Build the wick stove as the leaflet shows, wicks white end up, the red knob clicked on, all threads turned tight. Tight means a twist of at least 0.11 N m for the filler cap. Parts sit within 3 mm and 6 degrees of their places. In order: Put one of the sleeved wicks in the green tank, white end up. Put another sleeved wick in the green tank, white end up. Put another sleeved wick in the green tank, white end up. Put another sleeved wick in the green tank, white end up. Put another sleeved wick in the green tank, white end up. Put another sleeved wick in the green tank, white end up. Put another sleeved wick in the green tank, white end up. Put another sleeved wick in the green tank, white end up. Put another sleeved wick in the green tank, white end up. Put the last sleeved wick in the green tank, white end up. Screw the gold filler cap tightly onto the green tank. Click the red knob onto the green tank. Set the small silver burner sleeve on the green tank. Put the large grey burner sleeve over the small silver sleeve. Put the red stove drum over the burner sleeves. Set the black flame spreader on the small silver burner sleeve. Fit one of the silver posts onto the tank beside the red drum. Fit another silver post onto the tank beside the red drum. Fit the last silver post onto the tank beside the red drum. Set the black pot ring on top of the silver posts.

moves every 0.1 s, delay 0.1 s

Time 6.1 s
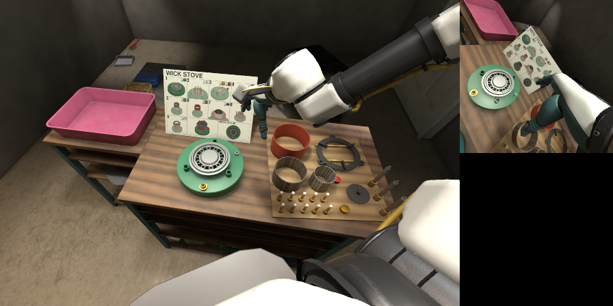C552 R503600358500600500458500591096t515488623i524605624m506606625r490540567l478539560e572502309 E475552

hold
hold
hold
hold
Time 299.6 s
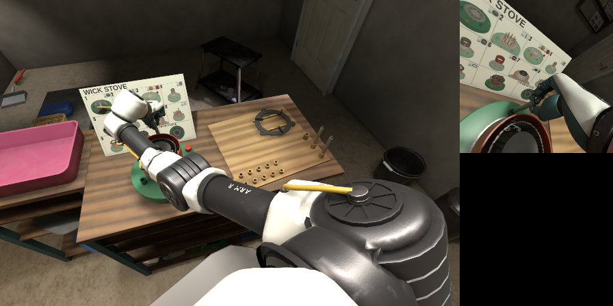C552 R422640395503600507499493600005t515535624i524555626m506556626r490543556l478542551e473593305 E461552

hold
R499498498
R499500498
R498502498
R499504499
R500504499
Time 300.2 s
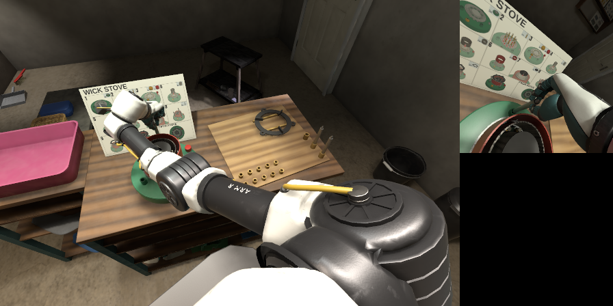C552 R422640395503600507499493600005t515535624i524555626m506556626r490543556l478542551e472593305 E461552

R501504499
R501505498
R500505498
R500504498t501511496m500493496
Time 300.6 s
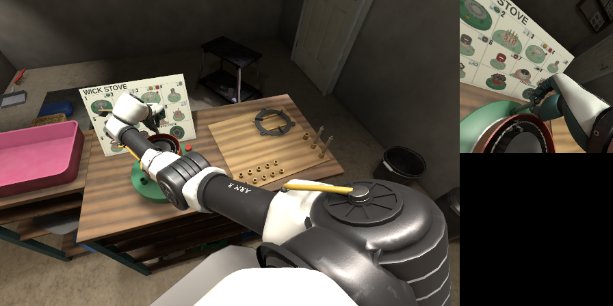C552 R422643395503600507499493600005t515535624i524555626m506556626r490543556l478542551e473593305 E461552

R500503499
R500504499
R500505499
R500504498
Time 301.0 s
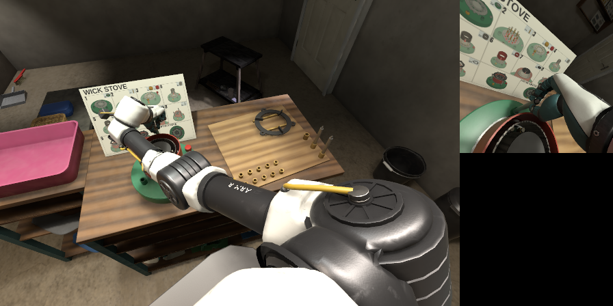C552 R422645395503600507499493600005t515535624i524554626m507555625r490543556l478542551e473593305 E461552

R500504498
R500503498
hold
hold
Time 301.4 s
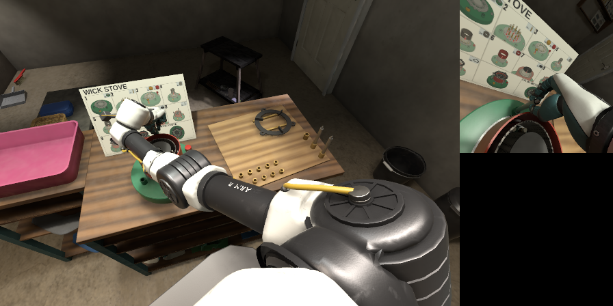C552 R422647395503600507499493600005t515535624i524554626m507555625r490543556l478542551e473592306 E461552

Rt500509497i499496498m499495498
Rt500503499i500498499m500498499
Rt500499500i500501500m500501500
Rt500496500i500503500m501503500
Rt500496500i500504500m500504500
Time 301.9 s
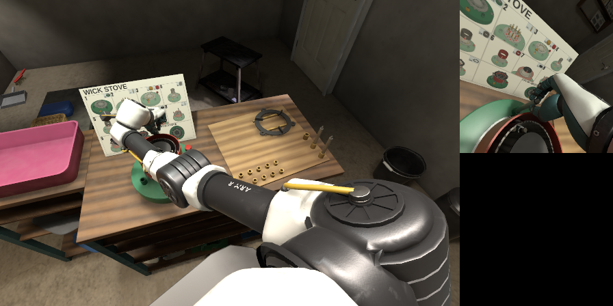C552 R422647395502600507499493600007t516534624i524556626m507557625r490543556l478542551e472592306 E461552

hold
Rt500496501i499501500
Rt500495501
R500498498t500494501
R500490497
